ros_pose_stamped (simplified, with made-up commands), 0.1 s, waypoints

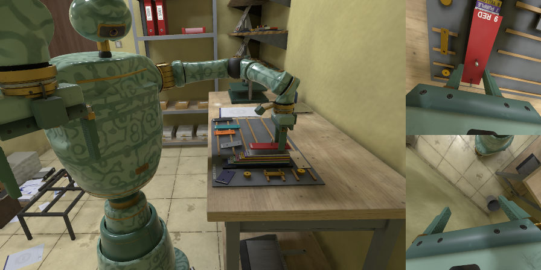R 386 -334 283, 0 0 -100, 0 100 0, 110. L 538 311 90, -1 0 -100, -54 84 1, 44. Base. Camera 753 -461 463, -53 75 -40, 82 56 -5
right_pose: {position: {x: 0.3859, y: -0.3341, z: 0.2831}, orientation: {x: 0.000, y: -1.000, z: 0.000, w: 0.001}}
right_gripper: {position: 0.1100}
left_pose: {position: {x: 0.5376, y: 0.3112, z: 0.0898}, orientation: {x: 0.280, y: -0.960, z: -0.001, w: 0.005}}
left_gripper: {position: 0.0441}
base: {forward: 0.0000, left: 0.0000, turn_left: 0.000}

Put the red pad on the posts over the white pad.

right_pose: {position: {x: 0.3857, y: -0.3344, z: 0.2834}, orientation: {x: 0.000, y: -1.000, z: 0.000, w: 0.000}}
left_pose: {position: {x: 0.5369, y: 0.3105, z: 0.0759}, orientation: {x: 0.282, y: -0.959, z: -0.005, w: 0.003}}
left_gripper: {position: 0.0352}
base: {forward: -0.0004, left: -0.0001, turn_left: 0.000}
